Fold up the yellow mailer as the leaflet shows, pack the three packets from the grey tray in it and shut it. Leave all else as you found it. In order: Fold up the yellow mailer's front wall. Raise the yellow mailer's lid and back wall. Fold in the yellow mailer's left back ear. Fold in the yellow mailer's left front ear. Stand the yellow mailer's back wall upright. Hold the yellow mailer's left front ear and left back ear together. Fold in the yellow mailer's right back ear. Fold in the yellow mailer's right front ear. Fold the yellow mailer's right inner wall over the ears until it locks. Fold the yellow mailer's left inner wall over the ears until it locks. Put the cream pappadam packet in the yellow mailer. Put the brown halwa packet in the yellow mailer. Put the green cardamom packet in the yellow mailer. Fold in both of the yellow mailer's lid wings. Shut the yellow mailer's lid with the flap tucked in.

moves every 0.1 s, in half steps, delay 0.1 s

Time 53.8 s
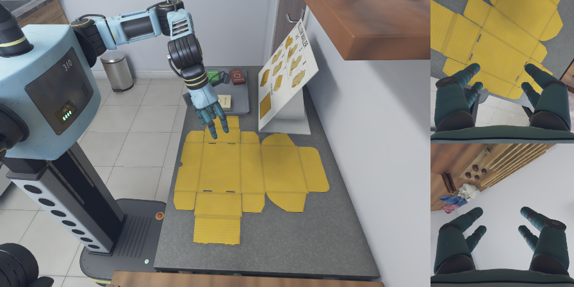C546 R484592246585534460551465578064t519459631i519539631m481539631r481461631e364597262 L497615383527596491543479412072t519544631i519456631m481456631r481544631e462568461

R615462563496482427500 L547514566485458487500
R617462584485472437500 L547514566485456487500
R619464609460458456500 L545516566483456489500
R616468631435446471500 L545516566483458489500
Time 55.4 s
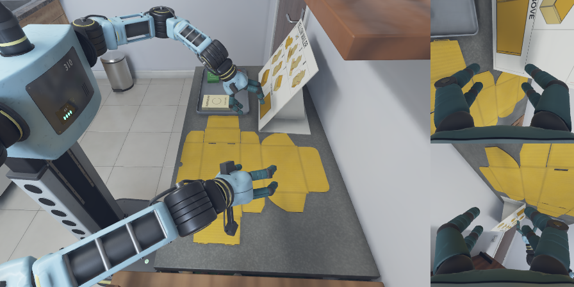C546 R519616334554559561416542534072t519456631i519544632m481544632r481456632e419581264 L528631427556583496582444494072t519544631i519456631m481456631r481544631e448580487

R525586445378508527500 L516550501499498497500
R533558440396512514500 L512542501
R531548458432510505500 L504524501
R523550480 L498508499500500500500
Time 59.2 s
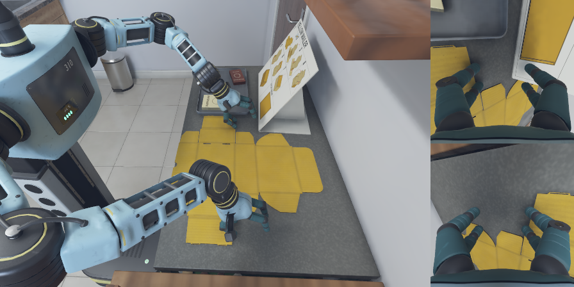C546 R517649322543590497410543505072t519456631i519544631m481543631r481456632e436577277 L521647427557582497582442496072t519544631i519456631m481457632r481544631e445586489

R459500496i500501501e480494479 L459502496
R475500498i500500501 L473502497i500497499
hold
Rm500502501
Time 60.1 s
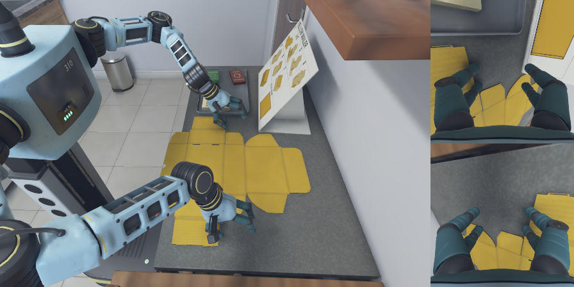C546 R509649321542591498409542505072t519456631i519544631m481544632r481456632e432575273 L513648426557582497582443496073t519544631i519455631m481456631r481544631e442586492

R458438534500498493500m500500499 L495450479501498513500i500501500m500501500
R419462556499500490500m500499499 L487454458501500527500
R391488572501500488500 L480472436500500539500i500502500m500502500
R383504578501500488500m500499500 L477490424502500547500
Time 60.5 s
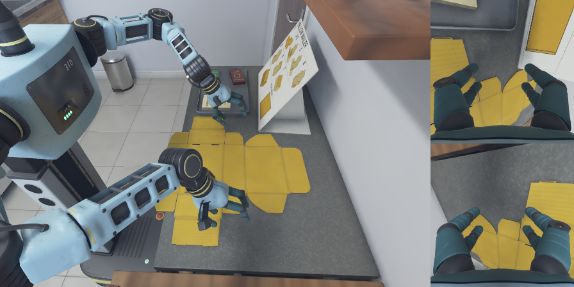C546 R503640326545589498411545504072t519456631i519545631m481545631r481456632e429572271 L512641423551586498586449496074t519544631i519454631m481454631r481544631e445582489

R379512580501500488500 L473502419503500550500
R378514582499500487500i500499500e526518522 L471506418503500550500
R378514582499500487500e541518540 L469508417502502547500
R378514582501500488500e551528556 L471510418501500542500
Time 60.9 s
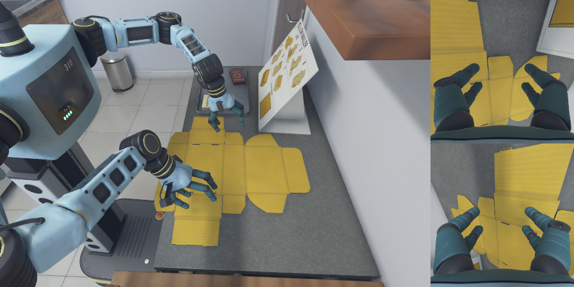C546 R482641340552585497415552504072t519456631i519545631m481544631r481456632e430574272 L508640410524597499597476496073t519544631i519455631m481455631r481544631e455582476

R381520584499500490500e564538577 L477516419500500532500
R388526584500500493500 L483524421500500522500
R408530576501500496500 L490526433499500512500
R431530562 L494522448
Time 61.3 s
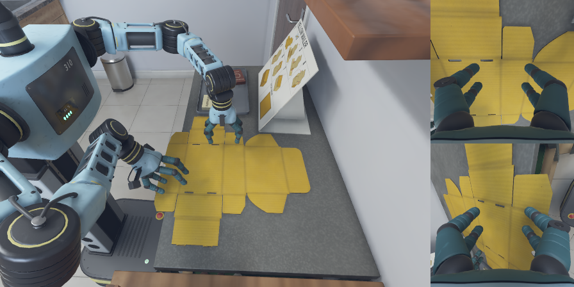C546 R462645355558581497419558504072t519456631i519544631m481544631r481456632e441580284 L503643395502600500600498495073t519544631i519455631m481455631r481544631e462584461

R459520540 L496514471
hold
hold
hold
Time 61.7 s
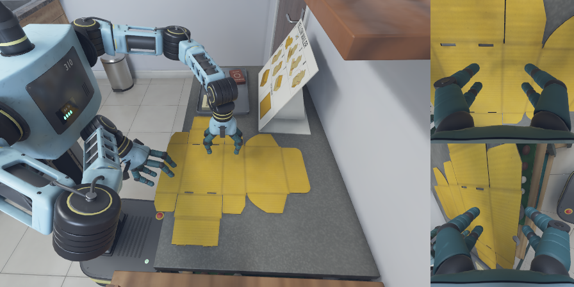C546 R453648363559581497419559504072t519456631i519544631m481544631r481456632e446588295 L502646388500600500600500495073t519544631i519455631m481455631r481544631e463586454

hold
hold
R500518500500498500500t500502496i500496494m500496493r500503494 L499510502
R500536500t500513485i500485482m500485482r500514483 L499524502
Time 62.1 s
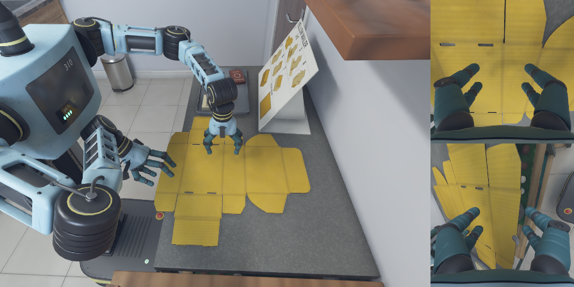C546 R453649363559581497419559504071t519456631i519544630m481544631r481456631e446588295 L502647388500600500600500495073t519544631i519455631m481455631r481544631e463586454

R500548500t500515482i500485482m500485482r500515482 L499530502
R500550500t500512485i500489486m500488486r500512485 L499528502
R499542502t500507490i500493491m500493491r500508490e500514507 L497524501
R502534501t500502500i500495498m500495498r500503499 L497520501
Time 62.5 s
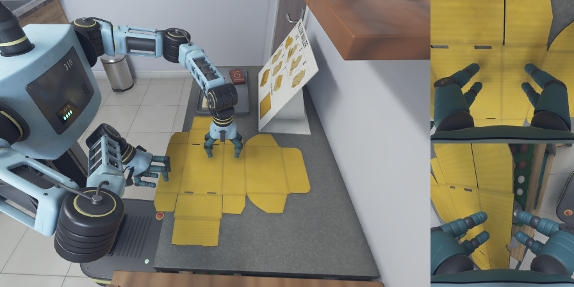C546 R454657363559581497419559504040t519472612i519528613m481528613r481472613e445591295 L502652388500600500600500495073t519544631i519455631m481455631r481544631e463588454

R512518501t500502498i500498498m500499498r500501498 L497512501
R524508500t500503498i500496498m500496498r500504498 L499508502
R533500498t500508494i500490494m500489494r500511493
R533494498t500500499i500499499m500499499r500501499 Li500501501
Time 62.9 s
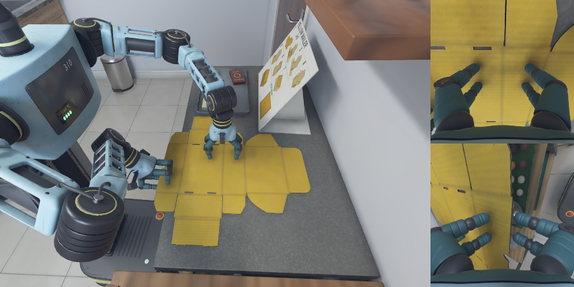C546 R456660363559581497419559504031t519476609i519523610m481524610r481476610e445592296 L502653388501600500600499495073t519544631i519455631m481456631r481544631e463589454

R524480500501500510500t500498501i500503501m500503501r500497500
R514468500500500517500i500506502 Lm500501501
R509462501500500524500i500504501
R507464500502500530500i500502500 Lt500500499
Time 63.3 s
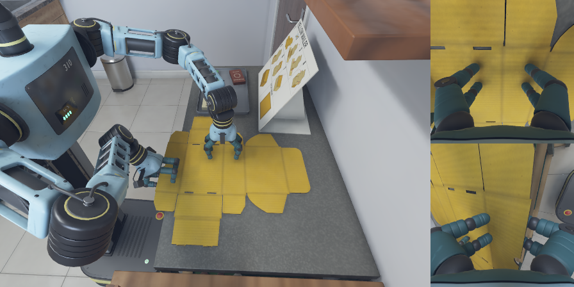C546 R460657363553585497415553504033t519476609i519525610m481524610r481476609e445589293 L502653388500600500600500495073t519544631i519455631m481455631r481544631e463589454

R512464501501500534500i500501500m500500499
R517464500500500536500
R524464500501500537500i500500499e498466489
R532466502502500540500 Lt500500501i500502501
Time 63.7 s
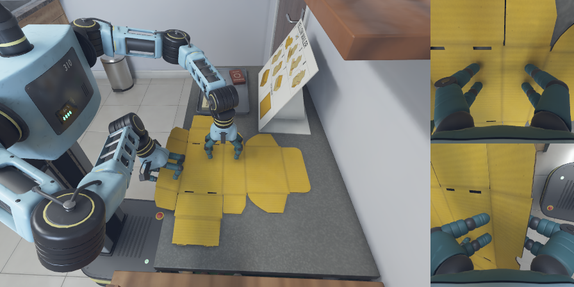C546 R462651362535594498406535504035t519476609i519526611m481526610r481475609e444584290 L502653388499600500600501495072t519544630i519455631m481456631r481544631e463589453

R540470501503500543500i500499498m500498498
R547476502503500543500
R554482502503500538500i500498498
R559488501502500530500m500497497
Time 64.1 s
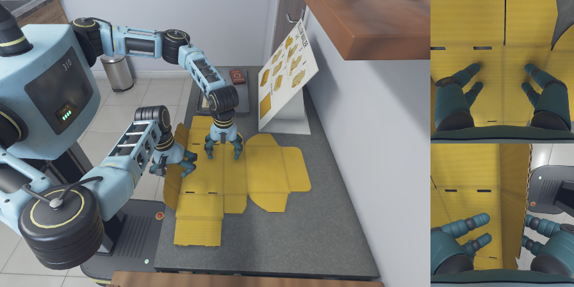C546 R468647362511599499401511504034t519476609i519526610m481526610r481475609e444580289 L502653388498600500600502495072t519544631i519456631m481457631r481544631e463589453

R559496501i500498498 Lm500499500
R557504502500502507500
R546510500 Lm500498500
R536512500
